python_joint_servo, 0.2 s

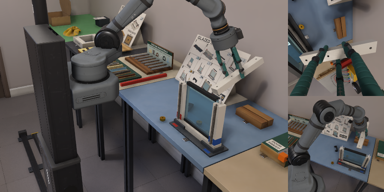R joints -37 72 35 84 -6 43 12, 634 -206 270, 37 -20 -91, 83 50 23, 57. Torso joints 872. Base. Camera -296 -1056 769, 44 77 -45, 87 -49 1
arm.servo_j([-0.637, 1.254, 0.602, 1.460, -0.111, 0.751, 0.209])
arm.gripper.move(0.057)
torso.move(0.872)
base.move(0.000, 0.000, 0.000)

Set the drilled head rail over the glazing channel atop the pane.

arm.servo_j([-0.627, 1.259, 0.533, 1.451, -0.174, 0.894, 0.473])
arm.gripper.move(0.048)
